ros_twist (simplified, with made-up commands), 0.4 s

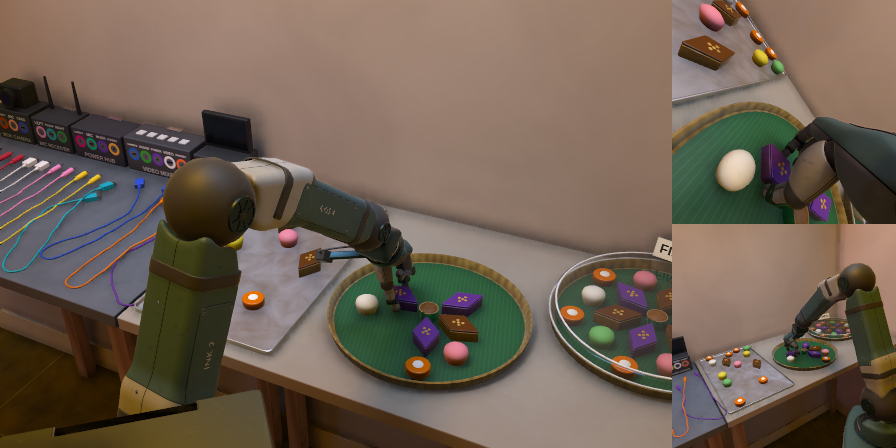R 430 -405 25, -10 -15 -98, 83 -56 0, 27, tips 15 18 124, 15 76 125, 7 44 73. Base. Camera -579 -85 849, 82 -17 -54, -22 -97 -3

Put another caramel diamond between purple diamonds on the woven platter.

twist: {linear: {x: 0.000, y: 0.000, z: 0.051}, angular: {x: 0.00, y: 0.00, z: 0.00}}
gripper: {position: 0.027}
thumb: {thumb_x: 0.000, thumb_y: 0.000, thumb_z: 0.000}
index: {index_x: 0.000, index_y: 0.000, index_z: 0.000}
middle: {middle_x: 0.000, middle_y: 0.000, middle_z: 0.003}
cmd_vel: {linear: {x: 0.000, y: 0.000}, angular: {z: 0.000}}
